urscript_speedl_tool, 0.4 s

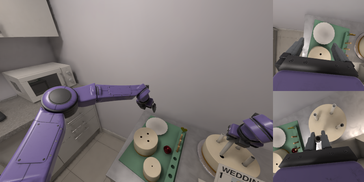R 482 453 301, 30 87 39, 79 1 -62, 21. L 77 446 535, 25 87 43, 87 0 -49, 94. Base. Camera 720, 0 50 87, 100 0 0

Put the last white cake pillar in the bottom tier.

speedl(in_tool([-0.001, 0.017, 0.040, 0.01, 0.00, -0.02]), a=5) # right
rq_move(254) # right
speedl(in_tool([0.000, 0.000, 0.000, 0.00, 0.00, 0.00]), a=5) # left
rq_move(0) # left
set_base([0.000, 0.000, 0.000])
